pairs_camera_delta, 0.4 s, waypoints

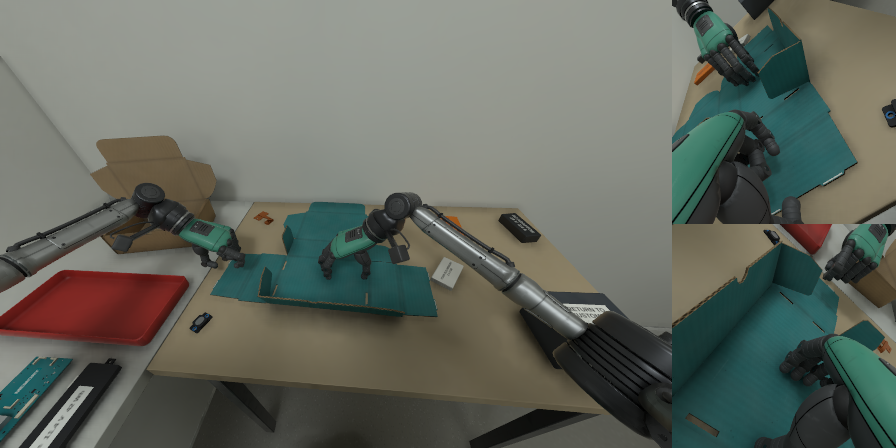R 25 121 540, 2 77 64, -100 -3 6, 70, tips 15 5 124, 21 89 125, 4 89 125, -12 90 122, -28 92 108. L -270 110 559, 13 78 62, -98 3 17, 28, tips 16 -17 107, 16 -77 108, 6 -44 74, -10 -41 66, -22 -39 60. Base. Head 7 29. Camera 451, -2 -78 -63

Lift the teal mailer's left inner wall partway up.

R: position x=+0 y=+8 z=+7 rotation rx=-0.4 ry=-0.2 rz=+0.1 grip=-3 thumb thumb_x=-2 thumb_y=+5 thumb_z=+1 index index_x=+0 index_y=+0 index_z=+0 middle middle_x=+0 middle_y=+5 middle_z=+2 ring ring_x=+0 ring_y=+0 ring_z=+0 little little_x=+0 little_y=+0 little_z=+0 | L: position x=+2 y=+16 z=+14 rotation rx=-0.2 ry=-0.1 rz=+0.0 grip=-1 thumb thumb_x=-1 thumb_y=+0 thumb_z=+0 index index_x=+0 index_y=+0 index_z=+0 middle middle_x=+0 middle_y=+0 middle_z=+1 ring ring_x=+0 ring_y=+0 ring_z=+0 little little_x=+0 little_y=+0 little_z=+0 | base forward=+0 left=+0 turn_left=+0.0
